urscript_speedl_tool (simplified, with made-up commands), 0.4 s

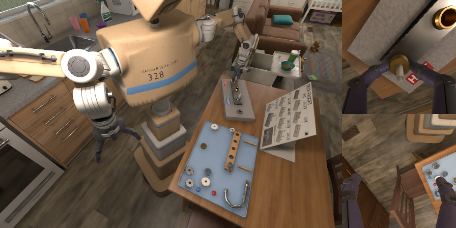R -189 499 280, 0 100 0, 82 0 57, 126, tips 0 -74 146, 0 74 147. L 497 826 1064, 0 100 0, -79 -1 -61, 30, tips 0 24 145, 0 -22 146. Base. Camera 1663, -2 76 65, 100 2 0

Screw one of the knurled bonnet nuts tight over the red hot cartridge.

right: speedl(in_tool([0.000, 0.000, 0.000, 0.00, 0.00, 0.00]), a=5)
right: rq_move(0)
right: set_thumb([0.000, 0.000, 0.000])
right: set_index([0.000, 0.000, 0.000])
left: speedl(in_tool([0.001, 0.002, -0.001, 0.00, 0.00, 1.86]), a=5)
left: rq_move(226)
left: set_thumb([0.000, -0.019, -0.011])
left: set_index([0.000, 0.023, -0.015])
set_base([0.000, 0.000, 0.000])
